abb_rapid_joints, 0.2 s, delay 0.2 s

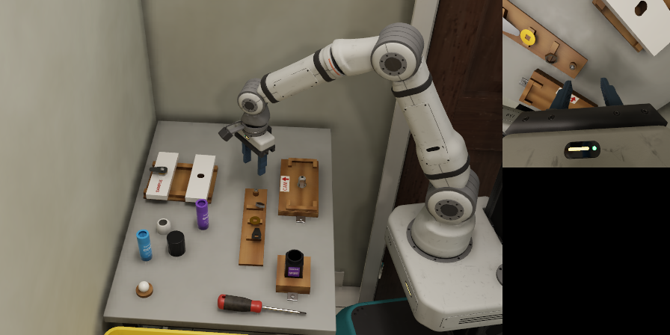R joints 28 22 105 0 52 -58, 504 -238 87, 0 0 -100, 50 -87 0, 51. Torso joints 382. Camera 695 1016 1262, -11 -72 -68, -99 14 0
MoveAbsJ [28.1,22.3,105.4,-0.2,52.2,-58.0], vmax, fine, tool0;
g_MoveTo 50.7;
Set_torso [381.7];

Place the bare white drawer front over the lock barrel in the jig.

MoveAbsJ [25.6,33.8,86.4,-0.2,59.3,-83.8], vmax, fine, tool0;
g_MoveTo 69.2;
